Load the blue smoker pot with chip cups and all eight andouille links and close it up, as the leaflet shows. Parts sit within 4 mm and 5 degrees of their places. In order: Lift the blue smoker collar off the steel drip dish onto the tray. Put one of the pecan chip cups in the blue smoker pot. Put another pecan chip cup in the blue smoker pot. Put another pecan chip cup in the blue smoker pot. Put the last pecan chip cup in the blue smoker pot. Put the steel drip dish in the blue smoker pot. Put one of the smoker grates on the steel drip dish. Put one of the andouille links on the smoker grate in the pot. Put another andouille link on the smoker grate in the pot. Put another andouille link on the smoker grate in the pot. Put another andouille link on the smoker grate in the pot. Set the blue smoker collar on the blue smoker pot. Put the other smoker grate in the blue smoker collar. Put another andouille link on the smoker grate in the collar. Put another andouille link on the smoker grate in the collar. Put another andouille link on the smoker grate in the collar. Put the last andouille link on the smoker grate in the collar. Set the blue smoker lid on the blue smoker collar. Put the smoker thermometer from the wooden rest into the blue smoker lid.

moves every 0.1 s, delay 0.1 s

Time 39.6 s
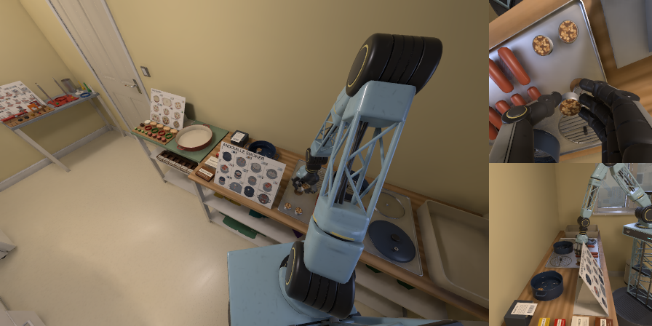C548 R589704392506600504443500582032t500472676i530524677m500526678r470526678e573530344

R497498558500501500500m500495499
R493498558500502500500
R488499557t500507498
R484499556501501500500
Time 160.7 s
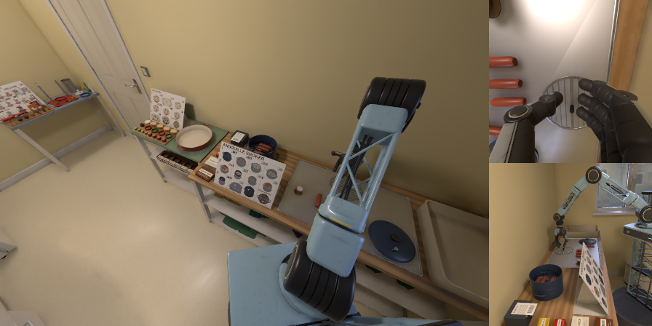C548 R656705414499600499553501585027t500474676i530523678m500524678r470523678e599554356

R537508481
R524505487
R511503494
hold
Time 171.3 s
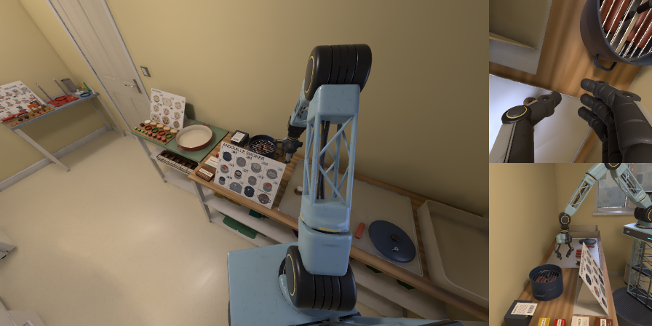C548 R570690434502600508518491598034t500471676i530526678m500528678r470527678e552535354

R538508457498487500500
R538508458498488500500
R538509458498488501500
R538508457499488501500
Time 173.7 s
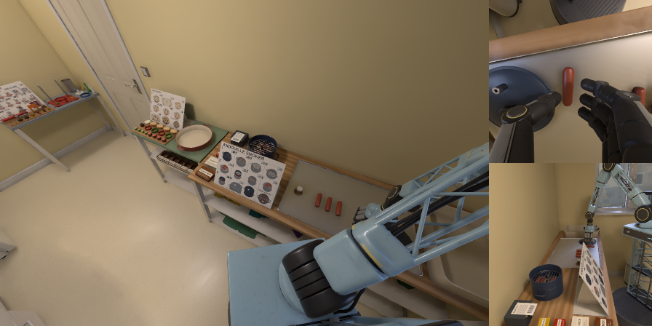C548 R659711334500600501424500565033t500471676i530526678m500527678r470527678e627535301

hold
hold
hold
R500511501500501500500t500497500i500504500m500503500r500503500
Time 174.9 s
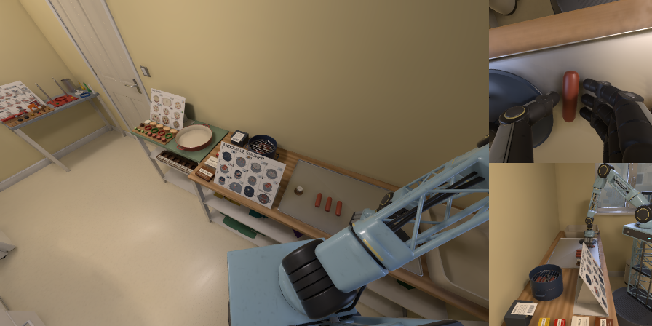C548 R660724334500600500424500565039t500468676i530530678m500530678r470530678e634545307

R500500500
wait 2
Rt500502500i500499500m500499500r500498500
Rt500506500i500496500m500495500r500495500
Rt500505500i500492500m500492500r500491500
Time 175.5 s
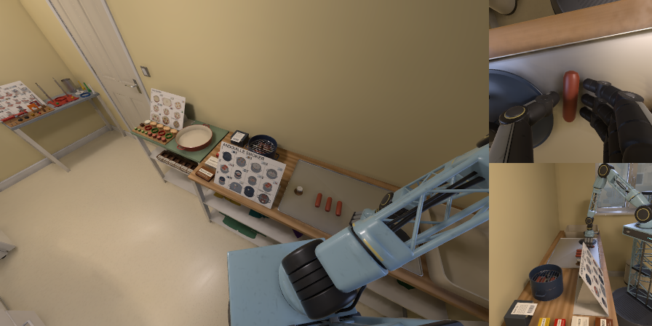C548 R660724334500600500424500565039t500468676i530530678m500530678r470530678e634545307

Rt500505500i500490500m500495500r500495500
Rt500505500i500496500m500495500r500495500
Rt500505500i500496500m500495500r500496500
Rt500503499i500501500m500499500r500498500
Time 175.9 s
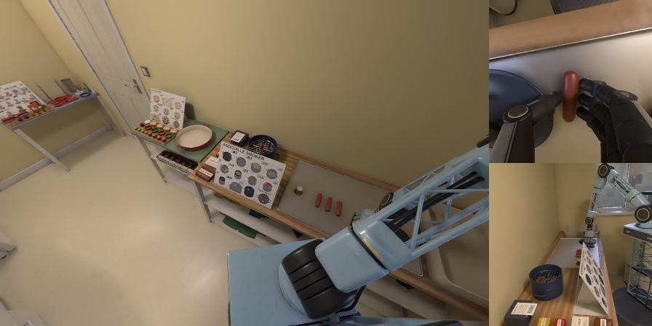C548 R660724334500600500424500565027t500473676i530522678m500523678r470523678e634545307

Rt500505498i500498499m500499499r500498499
R500498500t500508497i500497499m500498499r500497498
R500489500
R499477500i500495499m500496499r500495499
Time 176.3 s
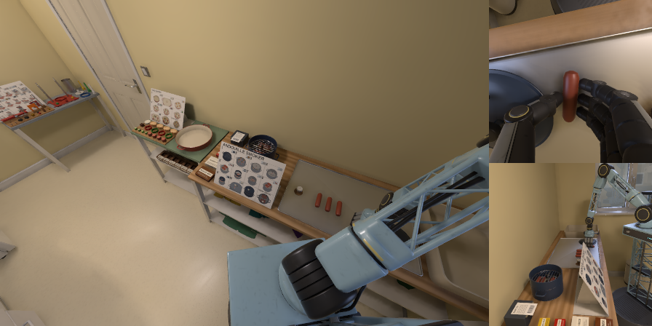C548 R660724334500600500424500565025t500475676i530523678m500523678r470522678e634545307

R497466502500501500500
R494461507500502500500
R484463517499505499500t500507498
R473469526498508499500
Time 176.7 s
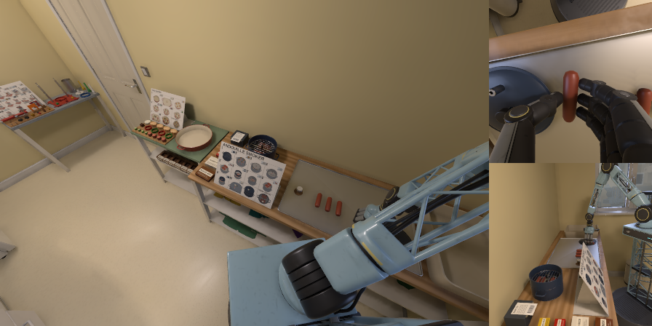C548 R659712335500600500425500566024t500475676i530522678m500522678r470522678e627536302

R464477536498510499500e465482524
R460484540498511498500e472488522
R459489540498512498500e478493519
R459491541498512499500e480496521
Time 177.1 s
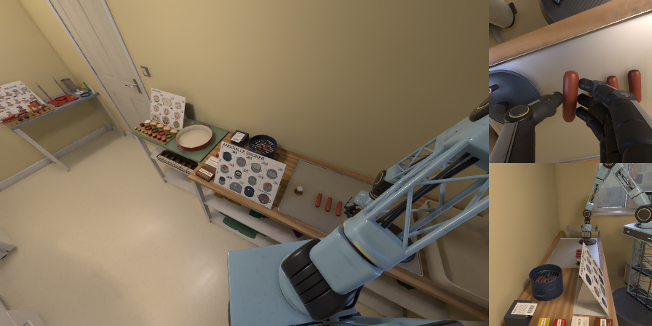C548 R646702348502600498434503575024t500475676i530522678m500522678r470522678e614529309

R459492541498513499500e476498526
R458492542498513499500
R457493542498512499500
R457492542497512499500
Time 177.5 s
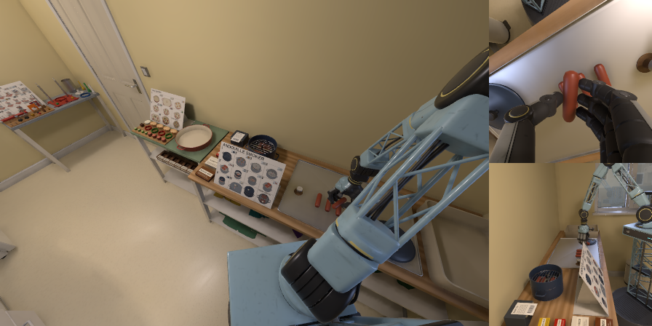C548 R629698364504600494449507586024t500475676i530522678m500522678r470522678e603527320

R458492542497513499500
R458492543498513499500
R458493542498512499500
R458493542498512499500
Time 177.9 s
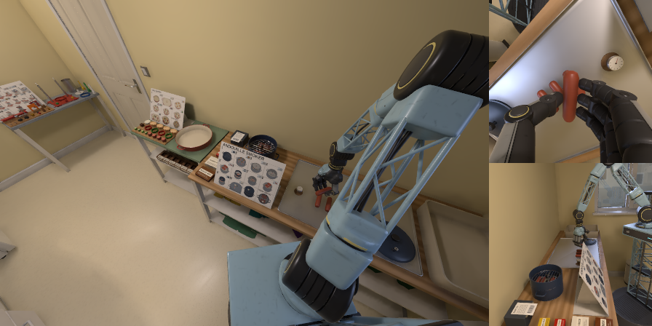C548 R611695382504599490465511593024t500475676i530522678m500522678r470522678e591527331

R458493542497513500500
R458492542497513500500
R458492542498512500500
R458493542498512500500
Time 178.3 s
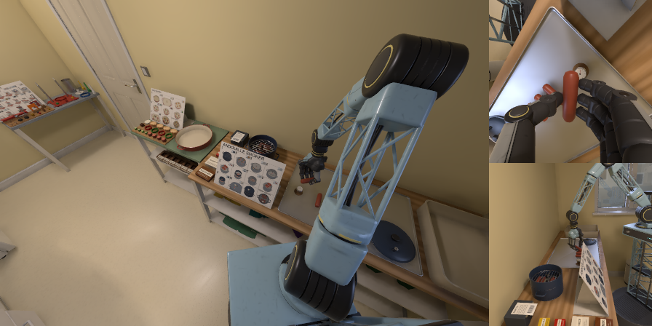C548 R594692398503599485483515597024t500475676i530522678m500522678r470522678e581530342

R458493542498512500500e483513522
R458492543498513500500
R458492542498513500500
R458493542497512500500
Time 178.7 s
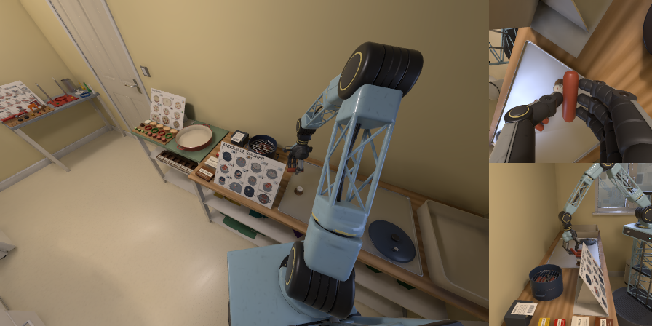C548 R577689416500598482500518598024t500475676i530522678m500522678r470522678e572535351

R458494542497512500500
R458494543498513501500
R458495542498513501500
R458496542498512501500
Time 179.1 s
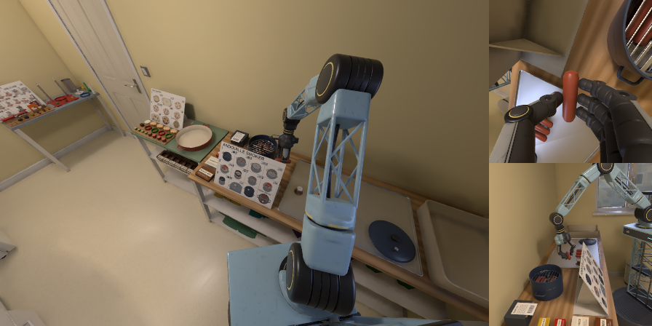C548 R559686433496597478518523596024t500475676i530522678m500522678r470522678e564543361

R458499542498512501500
R458500542498513501500
R459502542498513501500
R459503541498512501500
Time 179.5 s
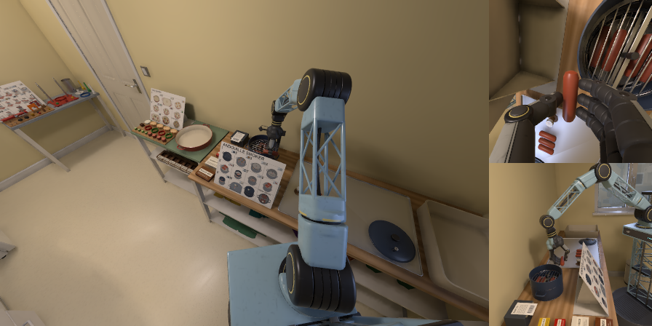C548 R542685450491596475534526590024t500475676i530522678m500522678r470522678e556555371

R465503535499511501500
R472501527500508501500
R485500516500505501500
R494500506
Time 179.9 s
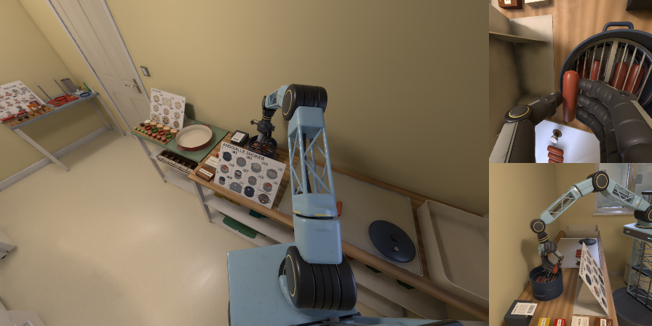C548 R529686463487596474546529584024t500475676i530522678m500522678r470522678e548568379

hold
hold
hold
R500510500501501500500
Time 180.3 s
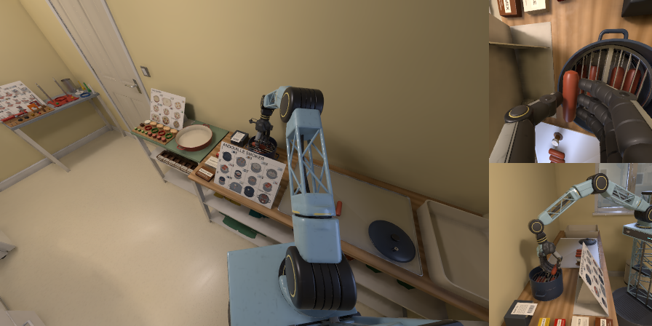C548 R526686466485596474548529582024t500475676i530522678m500522678r470522678e548569380

R500520500
R500526500500501500500
R500525500
R501519500
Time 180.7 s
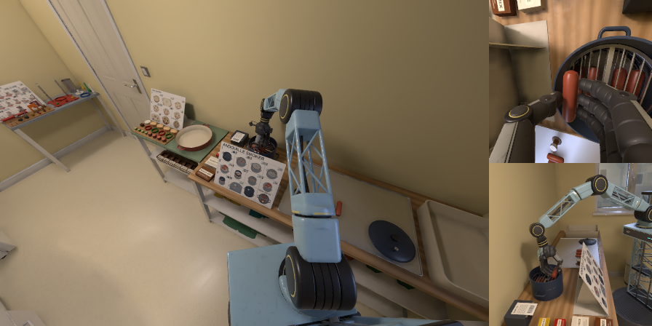C548 R526692466485596475549529582024t500475676i530522678m500522678r470522678e548572382

R501513500
R500506500
R500502500
hold
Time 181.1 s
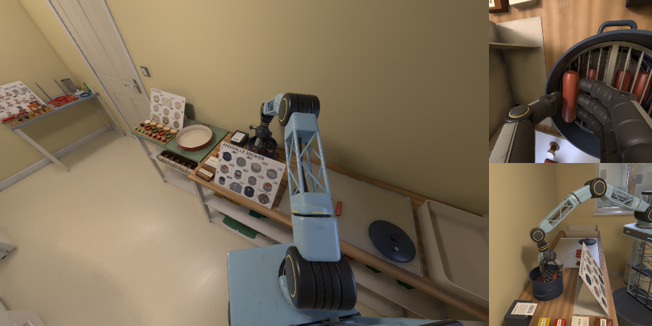C548 R526699466485596475549529582024t500475676i530522678m500522678r470522678e548576383

hold
R500499500t500503499i500498499m500499500r500498499
R500498500t500501500i500500501m500501500r500499500
R500497501t500499500i500501500r500501500
R501495501m500501500r500501500e505500500
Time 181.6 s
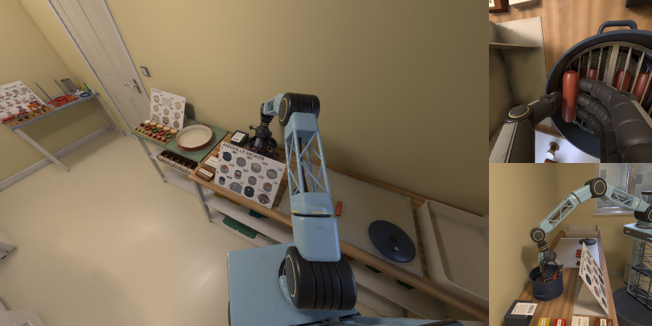C548 R526698466485596475549529582026t500474676i530523679m500523678r470522678e548576383

R502486503t500499500i500501500m500501500r500501500e505496498
R504476505t500499500i500501500m500501500r500501500
R504469504t500498500i500503500m500503500r500504500
R505471499500499500500r500503500
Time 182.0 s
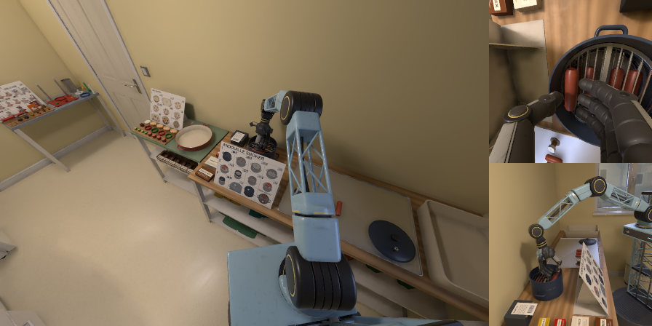C548 R527691468485596475549529582028t500473676i530524678m500524678r470523678e549574382

R513478490500495500500
R522487480501491499500
R532496471502487499500
R539500465502484499500
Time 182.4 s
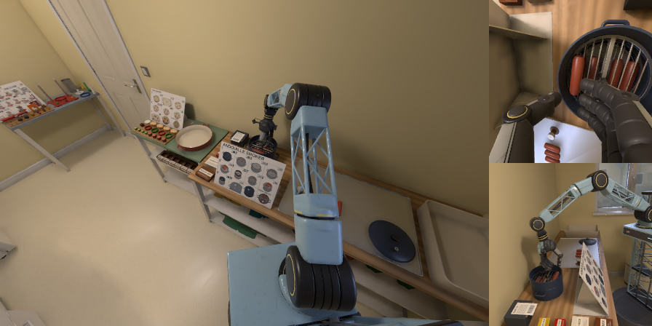C548 R533684462488596475542527586032t500472676i530526678m500526678r470526678e551566378

R543503462502483499500
R544505461503482499500
R543507461503482499500
R543507461503482499500
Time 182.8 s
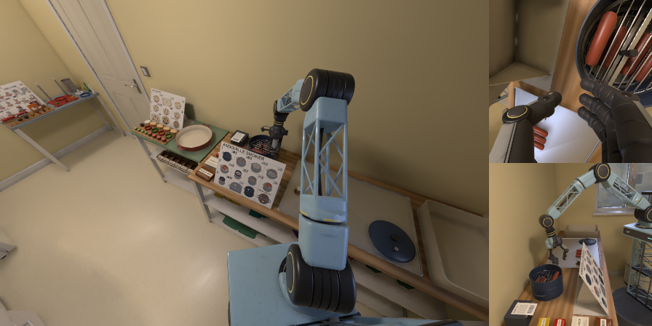C548 R551686447495597478520523595032t500472676i530526678m500526678r470526678e559553370

R543509462503483499500
R543510462503483500500
R543511461502483500500
R543511462502482500500
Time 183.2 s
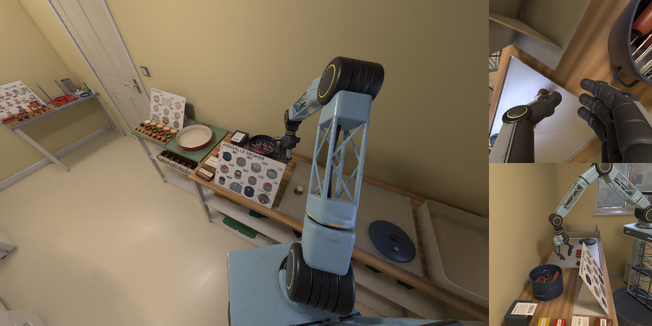C548 R568690432500598482496518598032t500472676i530526678m500526678r470526678e567544361

R543511462503482500500e526487480
R543512462503483500500
R543511461503483501500
R543512461502483501500
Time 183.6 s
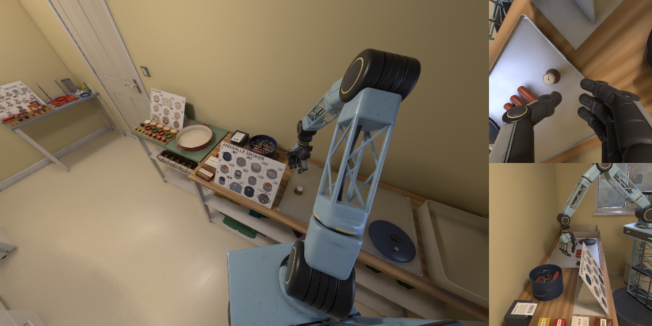C548 R586695416504599486472514595032t500472676i530526678m500526678r470526678e577538353

R543512462503483501500
R544512462503483501500
R543512462503483502500
R543512462502483502500
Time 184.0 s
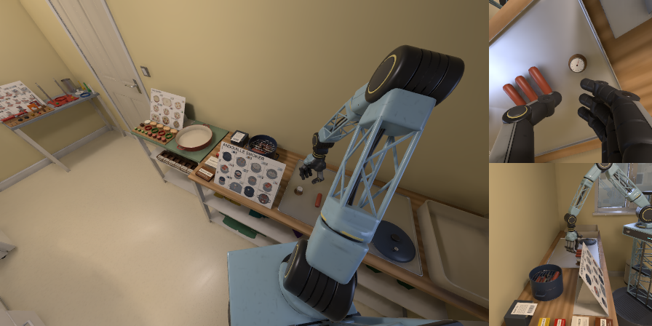C548 R604700401505600492449510586032t500472676i530526678m500526678r470526678e589535344

R543512462502483502500
R544512462502483502500
R543512461502483502500
R543512462502483502500
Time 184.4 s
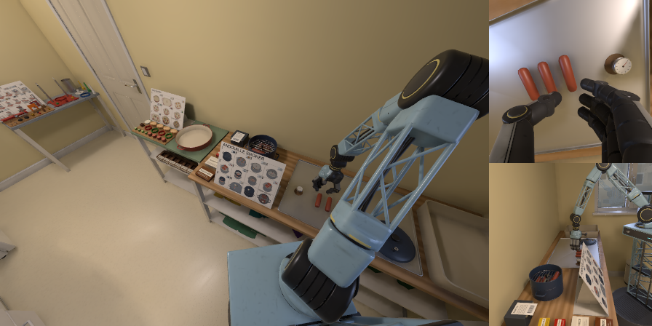C548 R622705386504600496430506571032t500472676i530526678m500526678r470526678e603535334

R543512462502483502500
R542511464502484502500
R536510468502486502500
R527508476502489502500
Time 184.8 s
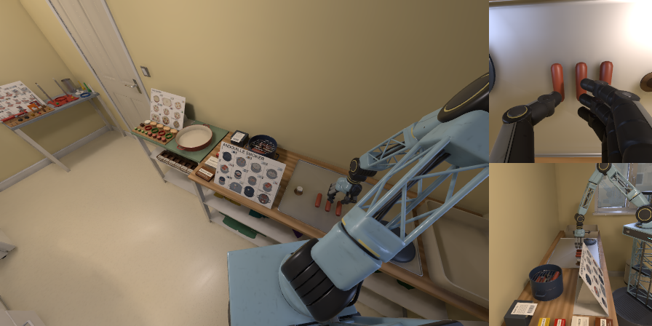C548 R637709372502600499416502555032t500472676i530526678m500526678r470526678e618538321

R515504487501494501500
hold
R500500500
hold
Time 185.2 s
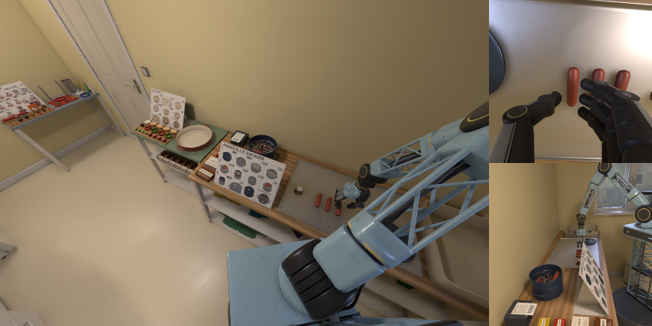C548 R644711366500600500411500546032t500472676i530526678m500526678r470526678e626540314

hold
R499511501t500498500i500502500m500502500r500502500
R499521502
R500527502
